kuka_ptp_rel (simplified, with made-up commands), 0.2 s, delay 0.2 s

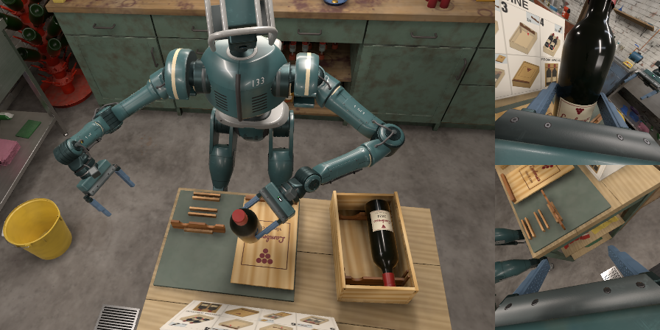R joints 34 58 -8 94 -87 99 -51, 466 -351 168, 19 54 -82, 94 -33 0, 110. L joints 64 56 -72 115 -126 19 38, 536 82 207, 63 -74 -25, -69 -68 26, 76. Torso joints 331. Base. Camera 1056 194 1158, -60 -12 -79, -13 99 -5

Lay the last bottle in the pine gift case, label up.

R: PTP_REL {A1 -0.02, A2 0.01, A3 0.02, A4 -0.05, A5 0.01, A6 -0.01, A7 -0.05}
L: PTP_REL {A1 4.64, A2 4.98, A3 0.50, A4 1.34, A5 10.52, A6 8.36, A7 -2.55}
L: GRIP(65.8)
